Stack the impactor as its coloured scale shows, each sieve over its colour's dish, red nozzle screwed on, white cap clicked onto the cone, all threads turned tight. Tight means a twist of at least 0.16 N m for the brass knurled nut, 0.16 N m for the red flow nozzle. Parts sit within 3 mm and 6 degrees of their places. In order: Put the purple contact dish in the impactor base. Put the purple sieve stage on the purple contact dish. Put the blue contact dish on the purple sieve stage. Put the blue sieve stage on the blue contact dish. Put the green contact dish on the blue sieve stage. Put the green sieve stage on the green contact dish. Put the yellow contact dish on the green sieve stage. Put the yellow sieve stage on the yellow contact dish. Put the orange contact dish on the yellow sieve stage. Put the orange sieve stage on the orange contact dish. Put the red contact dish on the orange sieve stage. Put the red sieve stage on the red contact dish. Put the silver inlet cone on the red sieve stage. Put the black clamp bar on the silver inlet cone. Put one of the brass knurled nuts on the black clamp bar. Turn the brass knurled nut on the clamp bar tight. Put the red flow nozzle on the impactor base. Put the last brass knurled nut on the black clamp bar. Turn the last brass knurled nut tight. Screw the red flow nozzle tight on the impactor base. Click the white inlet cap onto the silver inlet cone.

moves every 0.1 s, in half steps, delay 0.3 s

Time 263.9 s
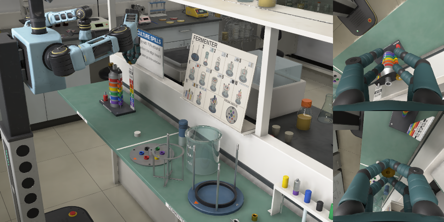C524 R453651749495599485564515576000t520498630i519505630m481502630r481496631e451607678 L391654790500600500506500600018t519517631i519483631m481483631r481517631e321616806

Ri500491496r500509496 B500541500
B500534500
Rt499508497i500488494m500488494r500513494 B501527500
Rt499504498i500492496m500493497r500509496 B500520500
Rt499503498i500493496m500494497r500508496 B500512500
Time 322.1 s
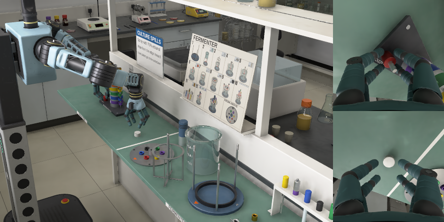C524 R463715697500600500587500451037t519474631i519526631m481526631r481474631e436630632 L411722802530594484594468491017t518517631i519484631m481484631r481516631e332632836

L497498500455358523500i500491503r500507502
L497498500455358523500i500489504m500492503r500509503
L497500500455358523500i500493502m500496502
L499500499453358521500i500499500m500498500r500501500e494516497
L499500499453358521500r500499500
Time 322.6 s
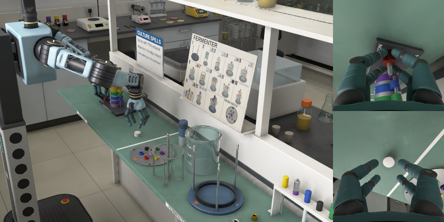C524 R463715697500600500587500451037t519474631i519526631m481526631r481474631e436630632 L411722802532594485556494582009t518514630i519489630m481488630r481512630e330636836

L499500499458370520500i500502499
L497498500470408516500
Lr500499500
hold
L499500499
